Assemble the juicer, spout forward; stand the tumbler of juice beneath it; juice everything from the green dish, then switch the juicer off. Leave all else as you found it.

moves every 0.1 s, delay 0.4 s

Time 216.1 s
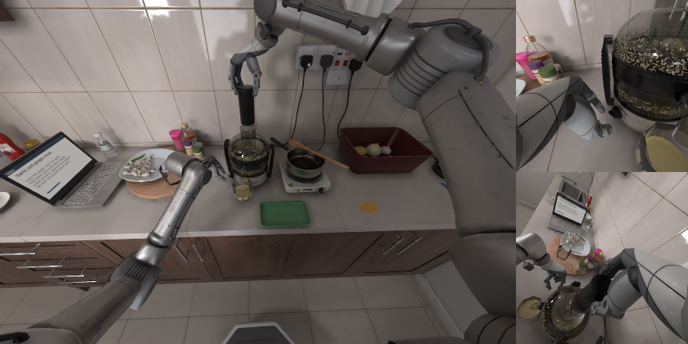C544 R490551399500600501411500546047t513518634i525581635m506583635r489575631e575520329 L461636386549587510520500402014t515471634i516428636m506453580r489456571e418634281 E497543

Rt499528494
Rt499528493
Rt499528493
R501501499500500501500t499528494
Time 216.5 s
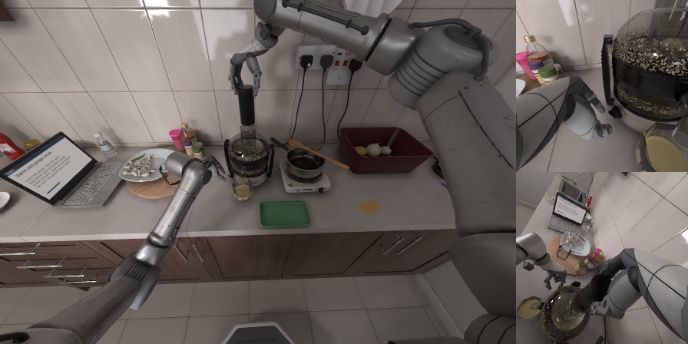C544 R490551399500600501411500546047t513518634i525581635m506583635r489575631e575520329 L461636386549587510520500402014t515471634i516428636m506453580r489456571e418634281 E497543

R502505500501500502500t499528494
R503509500502500502500t499528494
R502510499t499528494
R501510499t499528494
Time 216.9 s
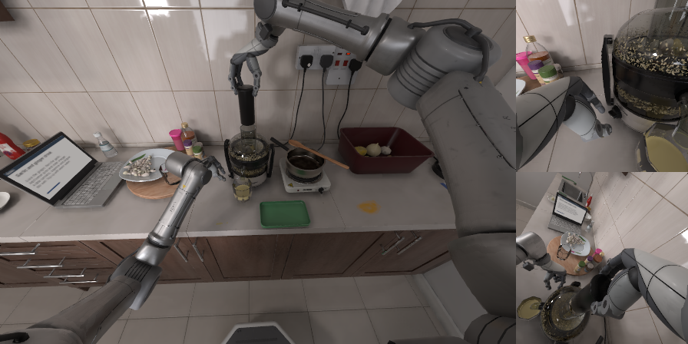C544 R490551399500600501411500546047t513519634i525581635m506583635r489575631e575520329 L461636386549587510520500402014t515471634i516428636m506453580r489456571e418634281 E497543

R500510499t499528494
R500514498t499528494
R501521498t499528493
R501524499t499528493
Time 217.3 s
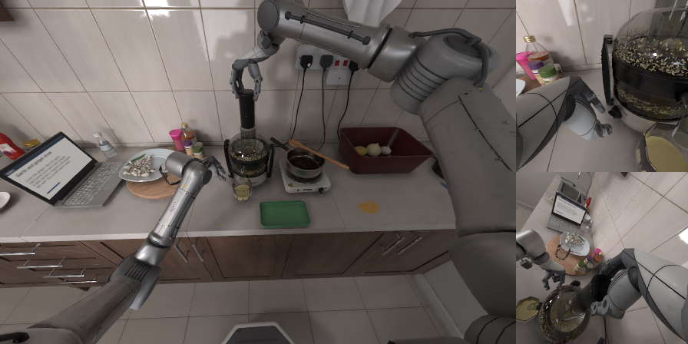C544 R490555399498600502411497546047t513518634i525581635m506583635r489575631e577523329 L461636386549587510520500402014t515471634i516428636m506453580r489456571e418634281 E497543

R500522499t499528494m501488497e500511503
R500519498t499528494
R500514498t498528494
R500512498t499528494
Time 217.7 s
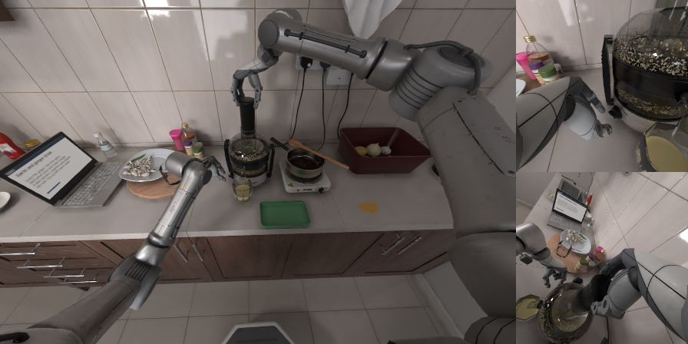C544 R490563399498600502411497546047t513518634i525581635m506583635r489575631e579526330 L461636386549587510520500402014t515471634i516428636m506453580r489456571e418634281 E497543

R500511498t499528493
R501508498t499528493
R501503499t499528493
Rt499528494
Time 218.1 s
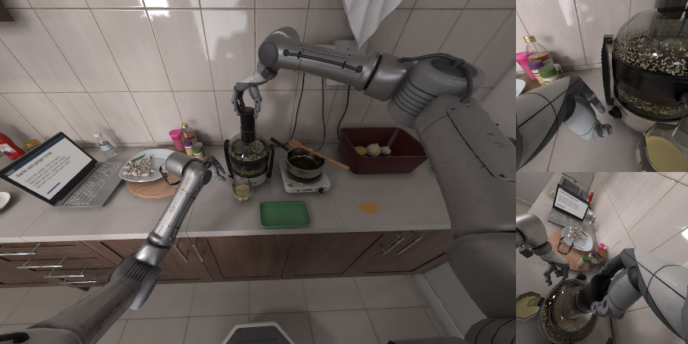C544 R490571399498600502411497546047t513518634i525581635m507583635r489575631e581530331 L461637386549587510520500402014t515471634i516428636m506453580r489456571e418634281 E497543

Rt499528494
Rt499528494
Rt499528493
Rt499528493
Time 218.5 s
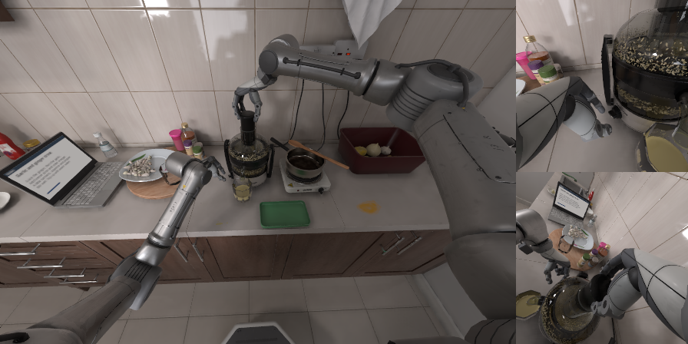C544 R490574399498600502411497546047t513518634i525581635m508583635r489575631e581533331 L461637386549587510520500402014t515471634i516428636m506453580r489456571e418634281 E497543

R501498498t499528494
R502498498t499528494
Rt499528494
Rt499528493
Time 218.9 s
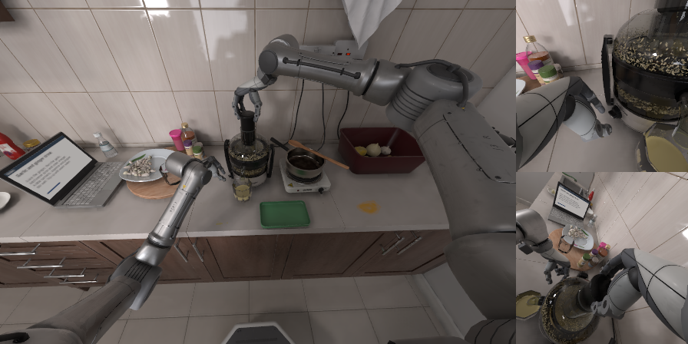C544 R490574399498600502411497546047t513518634i525581635m508583635r489575631e581533331 L461637386549587510520500402014t515471634i516428636m506453580r489456571e418634281 E497543

R500499498t499528493
Rt499521496i498486498m500491498
Rt499507499i499495499m500497499
Rt500499500i500501500m500501500
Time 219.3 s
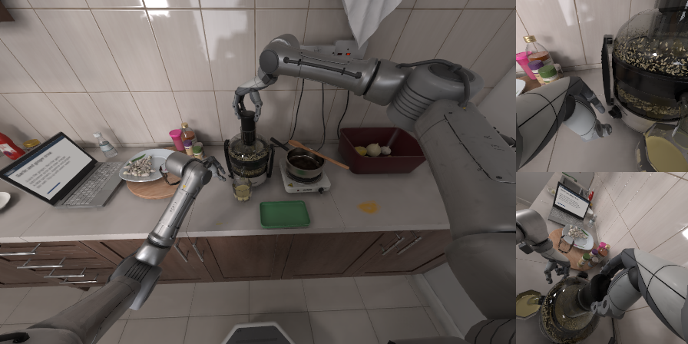C544 R490574399498600502411497546047t513518634i525581635m508583635r489575631e581532331 L461637386549587510520500402014t515471634i516428636m506453580r489456571e418634281 E497543

Rr500501500
Ri500501500m500501500r500502500
Rt500499500m500501500r500502500
Rt500498500i500503500m500503500r500504500
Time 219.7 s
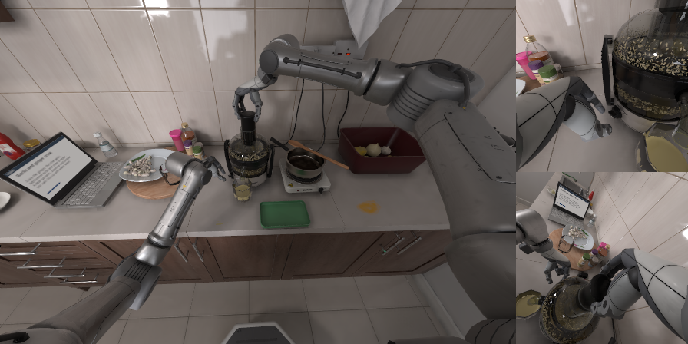C544 R490574399498600502411497546049t513517634i525581636m507583635r489575631e581533331 L461637386549587510520500402014t515471634i516428636m506453580r489456571e418634281 E497543

Rt499494500i500507500m500506500r500509500
Rt499491500i499511500m499508500r500515500
Ri499507500
Rt500498500i499502500m499502500r500507500
